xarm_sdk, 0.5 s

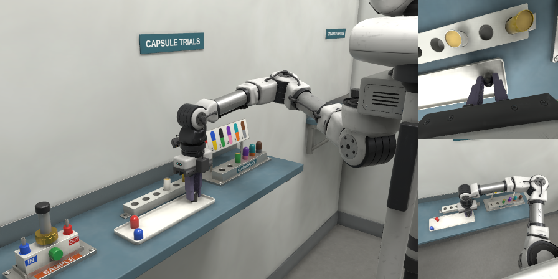R 629 209 25, 0 0 -100, 2 -100 0, 20. Base. Camera -37 940 484, 61 -74 -29, -77 -64 0
arm.set_servo_cartesian([629.5, 209.0, 24.6, -179.8, 0.1, 0.9])
arm.set_gripper_position(156)
base.move(0.0, 0.0, 0.0)

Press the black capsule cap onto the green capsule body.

arm.set_servo_cartesian([631.8, 182.4, 68.7, -179.9, -1.3, 0.9])
arm.set_gripper_position(127)
base.move(0.0, 0.1, 0.0)
